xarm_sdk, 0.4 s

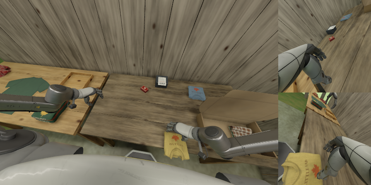R 315 -194 101, 2 1 -100, 51 86 1, 84, tips 10 1 134, 25 101 135, 6 101 135, -11 101 131. L 441 366 184, 8 -5 -100, -85 51 -9, 68, tips 12 -9 134, 25 -93 136, 7 -94 135, -12 -94 131. Base. Head 9 52. Camera 128 12 735, 61 9 -78, 15 -99 0
right.set_servo_cartesian([315.1, -193.7, 101.0, 179.2, 0.6, 149.1])
right.set_gripper_position(686)
right.move_thumb(10.5, 1.1, 134.1)
right.move_index(25.2, 100.8, 135.4)
right.move_middle(6.1, 101.2, 135.3)
right.move_ring(-11.1, 101.5, 131.2)
left.set_servo_cartesian([441.5, 365.5, 184.0, -174.7, -0.1, -121.1])
left.set_gripper_position(560)
left.move_thumb(11.7, -8.7, 134.2)
left.move_index(25.2, -92.9, 135.6)
left.move_middle(7.0, -93.5, 135.2)
left.move_ring(-11.5, -94.1, 131.2)
base.move(0.0, 0.0, 0.0)
head.move(8.6, 51.6)

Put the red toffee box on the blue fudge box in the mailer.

right.set_servo_cartesian([390.4, -149.1, 121.1, 178.9, 1.9, 148.1])
right.move_thumb(10.4, 1.2, 134.2)
right.move_index(25.3, 100.9, 135.4)
right.move_middle(6.0, 101.6, 135.3)
right.move_ring(-11.1, 101.7, 131.2)
left.set_servo_cartesian([441.7, 365.7, 183.9, -174.7, -0.2, -121.1])
left.set_gripper_position(564)
left.move_thumb(11.9, -9.0, 134.2)
left.move_index(25.1, -92.3, 135.6)
left.move_middle(6.9, -93.7, 135.2)
left.move_ring(-10.8, -94.1, 131.2)
base.move(0.0, -0.2, 0.0)
